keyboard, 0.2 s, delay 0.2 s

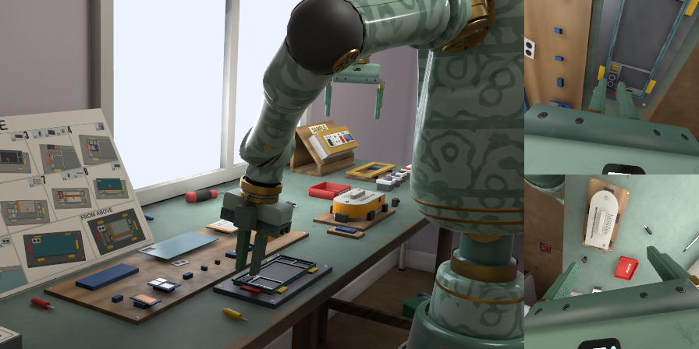R 230 158 1558, 0 100 0, -100 0 3, 110. L -6 370 1019, -11 99 7, 85 13 -50, 17. Camera 415, 1 20 98, 100 -5 0

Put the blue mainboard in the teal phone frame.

L> a4 r2 s1 q2
